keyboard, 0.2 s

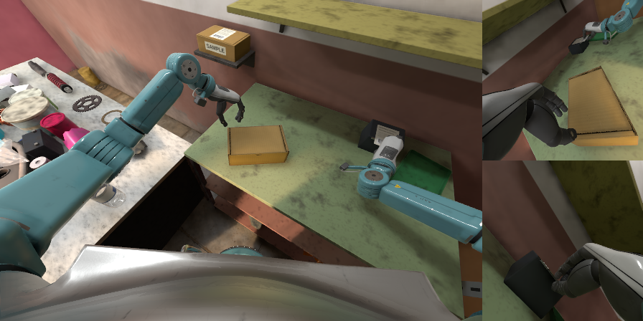R 524 460 357, 64 59 50, 32 -79 52, 6, tips 15 36 125, 21 56 126, 4 57 126. L -33 405 430, 7 99 -12, -86 0 -50, 36, tips 15 -21 124, 21 -73 125, 4 -73 125. Base. Head 4 57. Camera 1339, 0 84 54, 100 0 0

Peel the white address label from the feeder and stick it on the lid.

R> d1 w2 x6 thumb 0 4 0 index 0 3 0 middle 0 -4 0 L> x1
